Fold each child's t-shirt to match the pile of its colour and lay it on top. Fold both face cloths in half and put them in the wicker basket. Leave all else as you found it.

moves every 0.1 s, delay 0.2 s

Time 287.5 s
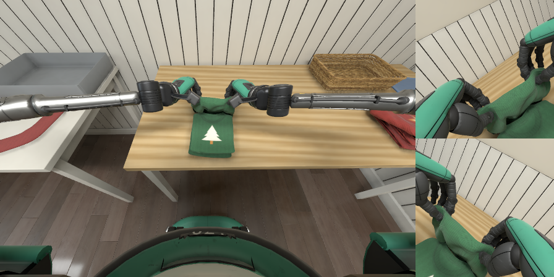C555 R519592350473591532480462590002t513544621i519560625m504561626r488562620l473556609e609533274 L488592351529590531475539411001t520457623i523440626m504442626r488447620l472448609e391542277 E500549

R499510483 L500510483
R500510483499500500500 L499510483
R500510482 L499510483499501500500
R499510482499500500500e503503496 L500511483e496503495
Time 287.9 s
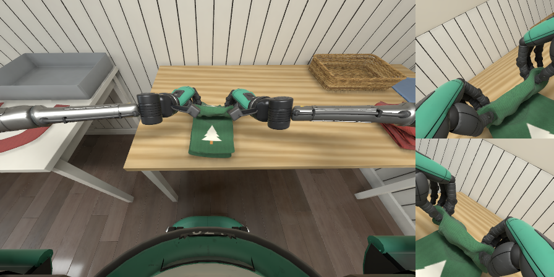C555 R519596343473591531480463590002t513544621i519560625m504561626r488562620l473556609e611536272 L488596344528591530475537411001t520457623i523440626m504442626r488447620l472448609e389545275 E500549

R499511483e502503497 L499511483499500500500e497503496
R500511484499500500500 L499511483
R500511484 L499511484499500500500
R500510484 L500510484
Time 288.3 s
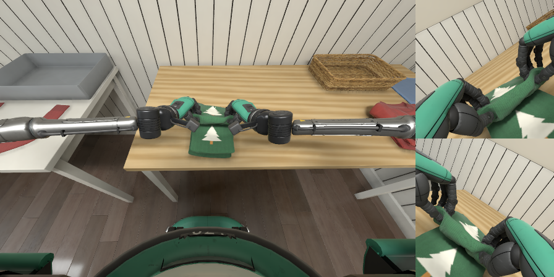C555 R518601336473591531480463591002t513544621i519560625m504561626r488562620l473556609e612539271 L487601336529591529475536410001t520457623i523440626m504442626r488447620l472448609e388547273 E500549

R500510484499500500500 L500510485
R499509485 L500510485499500500500
R500508487499500500500 L499508487
R500508488 L499508488
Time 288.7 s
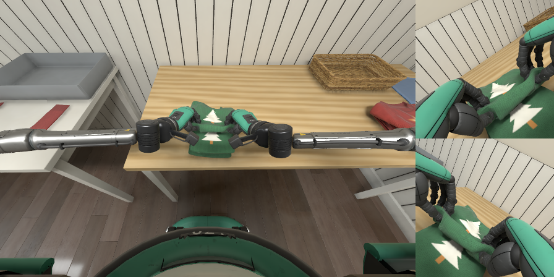C555 R518605329473591530480464591002t513544621i519560625m504561626r488562620l473556609e613542269 L487605330529591528475536410001t520457623i523440626m504442626r488447620l472448609e387550271 E500549

R500508488 L500508488
R500507489e500502499 L500507488
R500506489 L500506489
R499506489 L499507490
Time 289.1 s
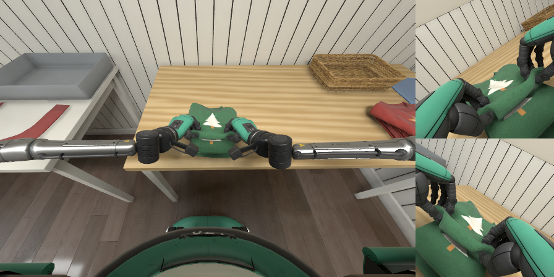C555 R518609324473592529480465591002t513544621i519560625m504561626r488562620l473556609e614543268 L487609324529592528475535410001t520457623i523440626m504442626r488447620l472448609e386552269 E500549

R500506490 L499507491
R500505492 L500506491e500501500
R500505492 L500505492
R500505493 L500504494
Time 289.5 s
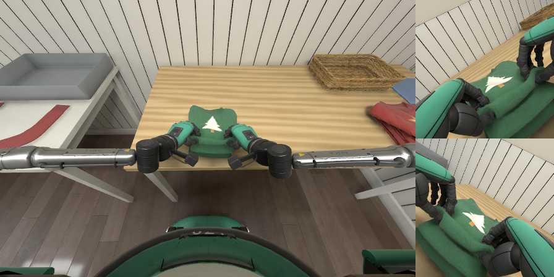C555 R518612320473592529480465591002t514544621i519560625m504561626r488562620l473556609e614545267 L487612320529592528475535410001t520457623i523440626m504442626r488447620l472448609e386553268 E500549

hold
hold
hold
hold
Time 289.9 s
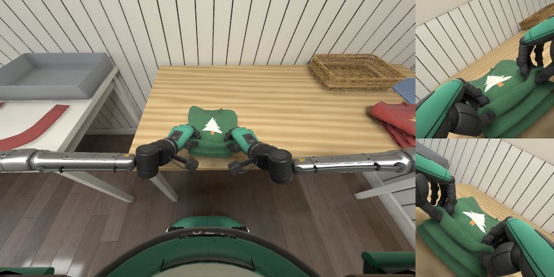C555 R518612318473591530480464591003t514543622i519560625m504561626r488562620l473556609e614546267 L487612318529591528475536410001t520457623i523440626m504442626r488447620l472448609e386553268 E500549

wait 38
R500501497498500500500 L499501497498500500500
R500500496 L499500496
R500499496498500500500 L500499496498500501500
R500498496498500500500t505523489i501482494m501489496 L500498496498500501500i496523491
R500498496497500500500t504518492i501485495m501491496r499500501 L500498496498500500500t499478490i497518493m500509496r500499501l500499500
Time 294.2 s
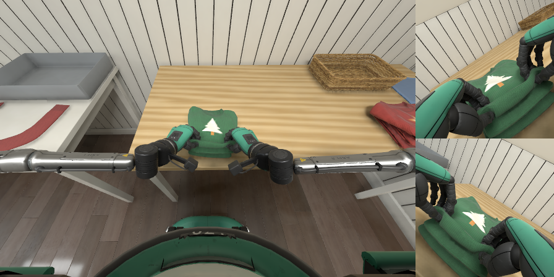C555 R518612317472592529480465592002t514543622i519560625m504561626r488562620l473556609e615545266 L487612317529592527475535410001t520457623i523440626m504442626r488447620l472448609e385553267 E500549

R500499497497500500500t503515494i500487496m500491497r499501501 L500499497497500500500t497495498i499509497m500504498r500497501l500495500
R500499497497500500500t502510496i499490496m500493497r500500501l500501500 L500499497497500500500t497508501i502501499m500498499r500493502l500493500
R500500497497500500500t501499500i500496498m500497498r500499501l500505500 L500499497497500500500t496507501i500502499m500500499r500496501
R500500496t501490502i501502500m500502499r500500501l500506500 L500499497497500500500t496511501i500497499m500495499r500493501l499492500
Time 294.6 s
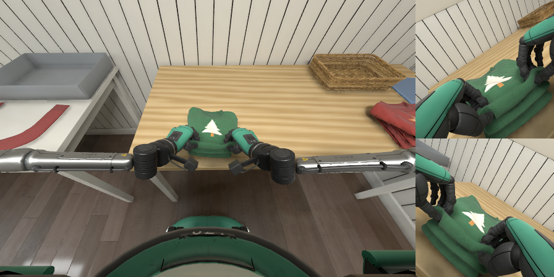C555 R518611315472593525480469593003t514543622i521560626m504561626r487563621l473556609e615544266 L487611316528593524475531408003t519459624i521440626m504442626r488445621l473445609e385552267 E500549

R500500496498500500500i500501500m500501500r500499500l500506500 L500500497t497506500i500499499m500497499r500497500l500496500
R500500497497500500500t500487501i500506500m500505500r500503500l500507500 L500500496498500500500t498510500i499494499m500493500r500494500l500493500
R500499497497499500500t500494501i500503500m500503500r500501500l500504500 L500500496497500500500t500502500i500497500m500498501r500498500l500497500
R500499497497500500500t500493500i500506500m500507499r500506500l500507500 L500499497497500500500t501504500i500494501m500495501r500494500l500493500
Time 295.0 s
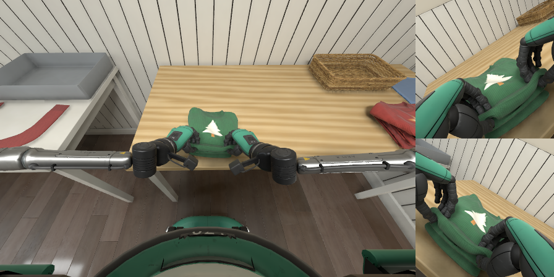C555 R518611314472594522480472594013t515533624i521561625m504562625r488562622l473562609e615544265 L487611314529594521475528407017t514470624i521439625m504438625r488438622l472437609e385552267 E500549

R500499497497500500500t500499500i500503500m500504500r500503500l500504500 L500499497497500500500t501501500m500497500l500496500
R500499498498500500500t500495500i500506500m500507500r500506500l500507500 L500499498497500500500t501504500i500494500m500495500r500494500l500494500
R500499498498500500500t500498500i500502500m500501500r500503500l500503500 L500500498497500500500t500501500i500499500m500499500r500498500l500499500
R500500498497500500500t500494500i500506500m500504500r500506500l500506500 L499500498498500500500t500505500i500495500m500495500r500495500l500494500
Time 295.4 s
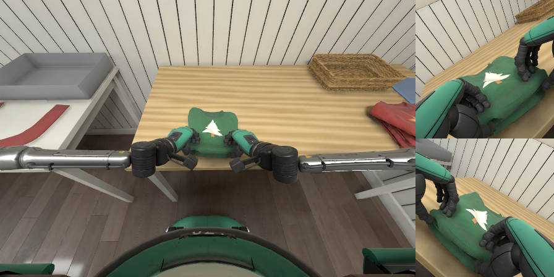C555 R518611312472594518480476595027t515527624i521567625m504569625r488567622l473569609e616543265 L487611313529594516475524406027t515474624i521433626m504432625r488432622l472430609e384551267 E500549

R500500499497500500500t500498500i500502500m500501500r500502500l500502500 L499499499498500500500t500502500i500498500m500498500r500498500l500498500
R500499499497500500500t500494500i500506500m500505500r500506500l500506500 L500499499497500500500t500507500i500493500m500493500r500494500l500493500
R500498500497500500500t500498500i500502500m500501500r500502500l500502500e500494502 L500499500497500500500t500502500i500499500m500499500r500499500l500499500
R501496500497500500500t500495500i500505500m500504500r500505500l500504500e500493501 L499497500497500500500t500505500i500495500m500495500r500495500l500495500
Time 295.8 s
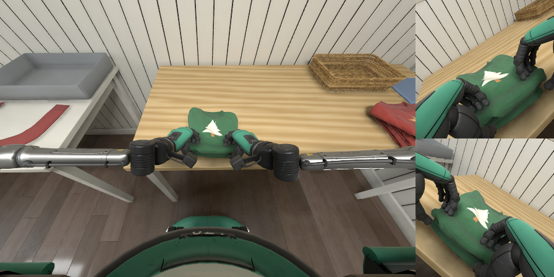C555 R518611311472595514480480596036t515522624i521572625m504573625r488572622l473575609e616542265 L487611312529595513475520405034t515478624i521428626m504428625r488428622l472426609e384550267 E500549

R501494501497500500500t500498500i500502500m500501500r500502500l500501500e501493500 L498494501497500500500t500502500i500499500m500499500r500498500l500499500
R502490502497500500500t500496500i500503500m500504500r500504500l500503500 L498489502497500500500t500504500i500496500m500496500r500496500l500496500
R503486503497500500500t500498500m500502500r500502500 L497485503497500500500t500502500i500499500m500498500r500499500l500499500
R504483503496500500500t500497500i500503500m500503500r500503500l500503500 L496482503496500500500t500503500i500497500m500497500r500497500l500497500
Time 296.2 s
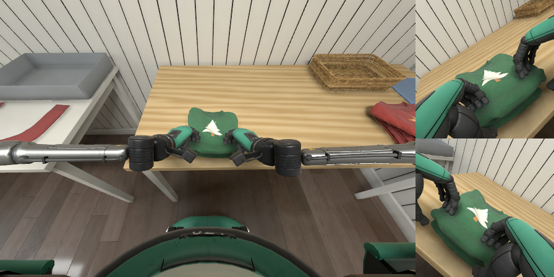C555 R518609311472596510480484597044t515518624i521576625m504576625r487577622l473578609e616539265 L486609312529595508475516405043t515482624i521424626m504424626r488423622l473421610e384548267 E500549

R505482503496500500500 L496482503496500501500
R505482504497500500500t500497500i500502500m500502500r500502500l500502500 L495483504497500500500t501503500i500497500m500498500r500497500l500497500e498485499
R506484504497500500500 L495484504497500500500e497486498
R508485505i500501500 L493485505
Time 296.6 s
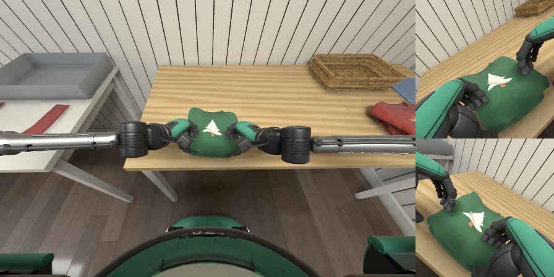C555 R520602313472596505480489597050t515515624i521579625m504579625r487580622l472581609e618535262 L485602313528596503475511404049t514485624i521421626m504421626r488421622l473418610e382542267 E500549

R511486508500500500500 L490486508
R514487511501500500500 L486487511501500500500
R518487513502500500500 L483487513
R521487516 L480487517501500500500
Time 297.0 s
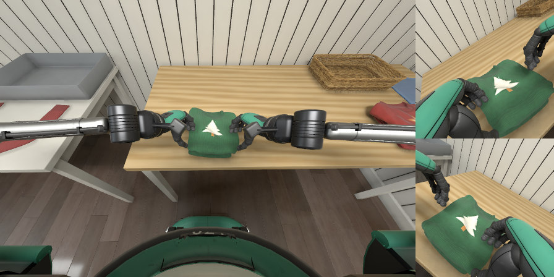C555 R524596315472596503480491598052t514513624i521580625m504580625r487581622l472582610e620533257 L481596316528596502475509404052t515487624i521420626m504420626r488419622l473417610e380539263 E500549

R523488517 L478487519501500500500
R525488519501500500500 L477487519501500500500
R525488519 L476488520501500500500
R525488519502500499500 L476489520501500500500
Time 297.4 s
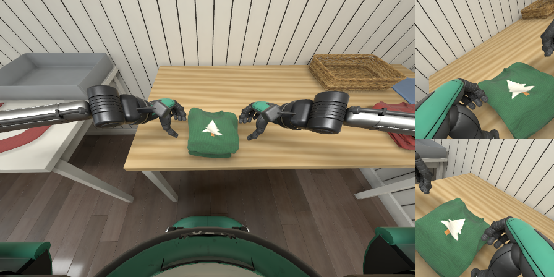C555 R533590322472596504480490597052t514513624i521580625m504580625r487581622l472582610e623532250 L472590324528596503475510404052t515487624i521420626m504420626r488419622l473417610e377536257 E500549

R525490519 L477489520501500500500
R523491518 L479490518501500500500
R520491516501501500500 L480491516501500500500
R517492513 L484493513502500500500
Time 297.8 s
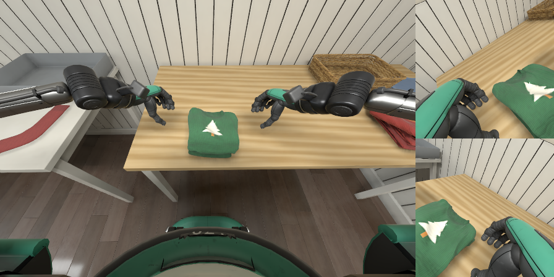C555 R544586331472596506479488597052t514513624i521580625m504580625r487581622l472582610e624532246 L462586332528596504475512404052t515487624i521420626m504420626r488419622l473417610e375535253 E500549

R513494509501500500500 L488494510
R507497505 L493496506
hold
hold
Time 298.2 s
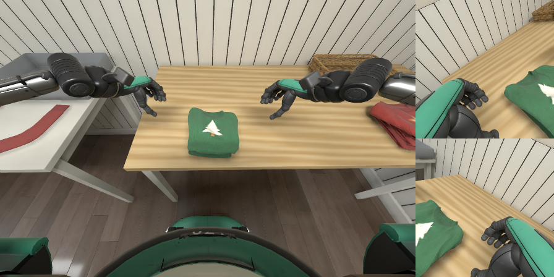C555 R551583335472596507480487597052t514513624i521580625m504580625r487581622l472582610e625532245 L456583338528596506475514404052t515487624i521420626m504420626r488419622l473417610e374534252 E500549

hold
hold
hold
L500501499
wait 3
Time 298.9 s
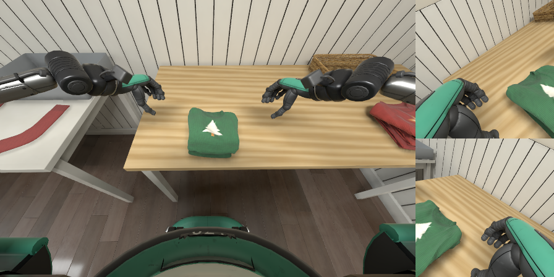C555 R551583336472596507480487597052t514513624i521580625m504580625r487581622l472582610e625532245 L455583338528596506475513404052t515487624i521420626m504420626r488419622l473417610e374534252 E500549

B500499500
B500496500
B501492500
L502499500 B501487500
R502500500 B502482500
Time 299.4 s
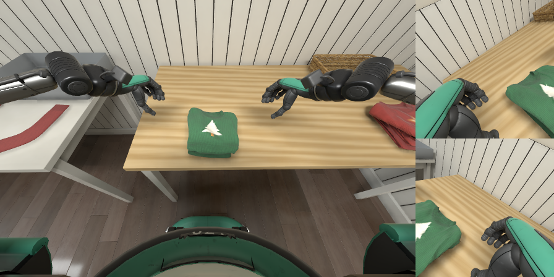C555 R551583336472596507480487597052t514513624i521580625m504580625r487581622l472582610e625532245 L456583338528596506475514404052t515487624i521420626m504420626r488419622l473417610e375534252 E500549

B502478500
B502474500
B502470500
B503466500
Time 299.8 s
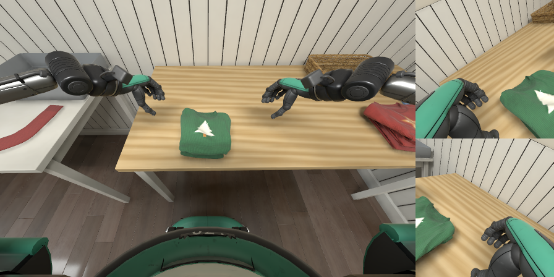C555 R551583336472596507480487597052t514513624i521580625m504580625r487581622l472582610e625532244 L456583338528596506475513404052t515487624i521420626m504420626r488419622l473417610e374534252 E500549

B504462500
B504458500
B504455500
B504452500
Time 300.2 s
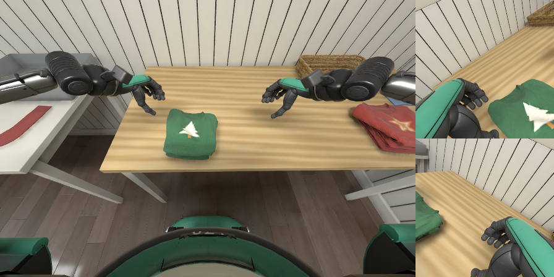C555 R551583336472596507480487597052t514513624i521580625m504580625r487581622l472582610e625532245 L456583338528596506475514404052t515487624i521420626m504420626r488419622l473417610e375534252 E500549

B504449500
B505446500
B505443499
B505441499
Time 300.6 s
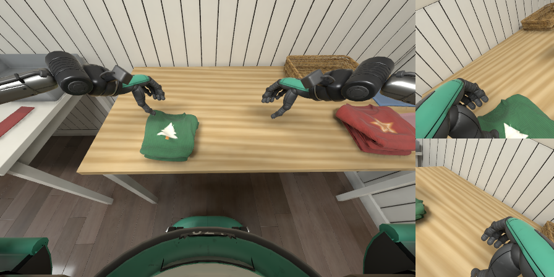C555 R551583336472596507480487597052t514513624i521580625m504580625r487581622l472582610e625532245 L456583338528596506475514404052t515487624i521420626m504420626r488419622l473417610e375534252 E500549

B505438500
B506437500
B506435500
B506434500
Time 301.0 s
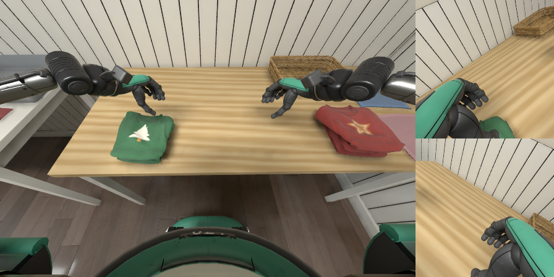C555 R551583336472596507480487597052t514513624i521580625m504580625r487581622l472582610e625532245 L456583338528596506475514404052t515487624i521420626m504420626r488419622l473417610e374534252 E500549

B506433500
B506432500
B506432500
B506432500
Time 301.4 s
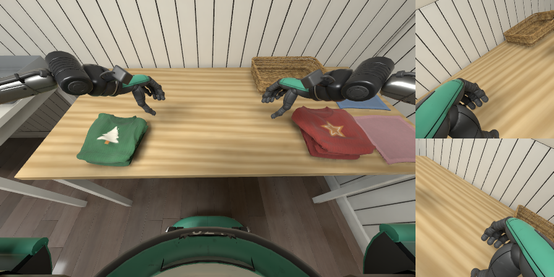C555 R551583336472596507480487597052t514513624i521580625m504580625r487581622l472582610e625532245 L456583338528596506475513404052t515487624i521420626m504420626r488419622l473417610e374534252 E500549

L500500500 B506432499
B506432499
B506433500
B506434500
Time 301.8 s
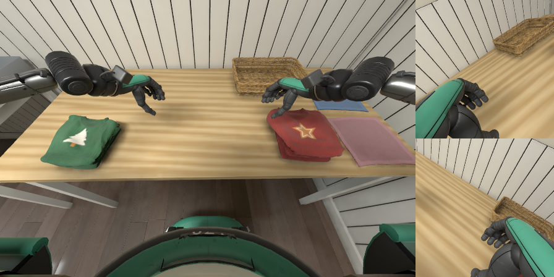C555 R551583336472596507480487597052t514513624i521580625m504580625r487581622l472582610e625532245 L456583338528596506475513404052t515487624i521420626m504420626r488419622l473417610e374534252 E500549

B505435500
B505437500
B505439500
B506441500
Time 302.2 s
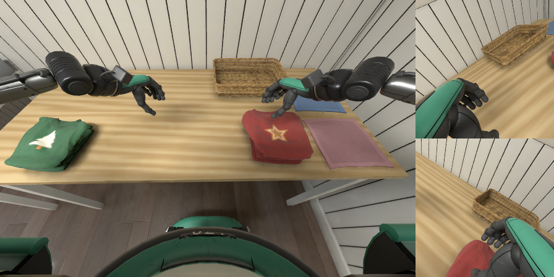C555 R551583336472596507480487597052t514513624i521580625m504580625r487581622l472582610e625532245 L455583338528596506475513404052t515487624i521420626m504420626r488419622l473417610e374534252 E500549

B505444500
B505447500
B504449499
B504452500
